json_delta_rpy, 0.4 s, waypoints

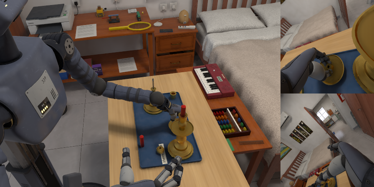R 521 -209 556, 6 98 -19, 100 -6 -2, 96, tips 15 -12 123, 21 106 124, 4 106 125, -13 107 122, -28 104 102. L 547 373 46, 9 -11 -99, -77 -63 0, 15, tips 15 -30 124, 24 -60 125, 6 -61 125, -10 -41 57, -22 -41 52. Camera 592 -514 1005, -20 74 -64, 98 21 -6

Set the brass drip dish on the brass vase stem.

{"right": {"position": {"x": -1.0, "y": -0.5, "z": 0.4}, "rotation": {"roll": 0.0, "pitch": -0.1, "yaw": -0.1}}, "left": {"position": {"x": -17.7, "y": 16.5, "z": 74.6}, "rotation": {"roll": 0.1, "pitch": 0.0, "yaw": 4.1}, "grip": 0.00, "thumb": {"thumb_x": 1.7, "thumb_y": -20.3, "thumb_z": -7.2}, "index": {"index_x": -2.3, "index_y": 11.0, "index_z": -4.0}, "middle": {"middle_x": 0.0, "middle_y": 10.0, "middle_z": -5.0}, "ring": {"ring_x": -1.0, "ring_y": -1.5, "ring_z": -1.5}, "little": {"little_x": 0.2, "little_y": -0.5, "little_z": -0.6}}}
